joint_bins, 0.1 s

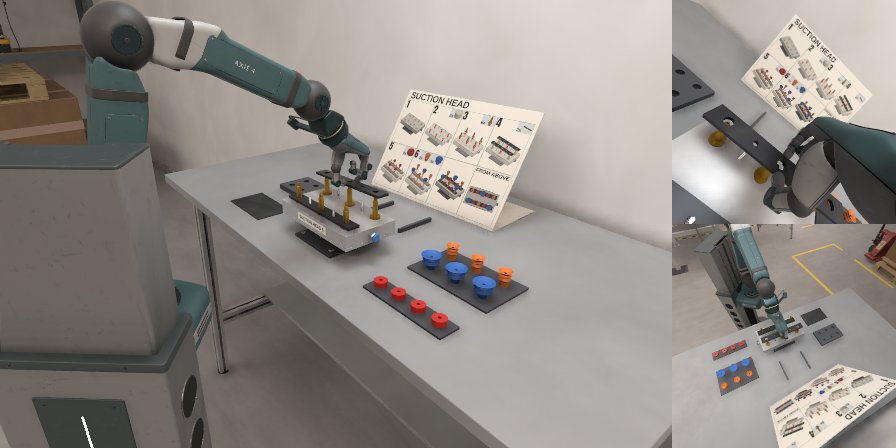R joints 51 2 116 26 1, 380 -373 124, 0 1 -100, 62 -79 -1, 15, tips 18 26 107, 17 66 108, 6 45 63. Torso joints 480. Base. Camera -639 -385 511, 90 4 -43, 4 -100 -1

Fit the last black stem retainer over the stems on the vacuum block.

128 129 129 126 128 0 128 128 128 128 128 128 128 128 128 128 128 128 128
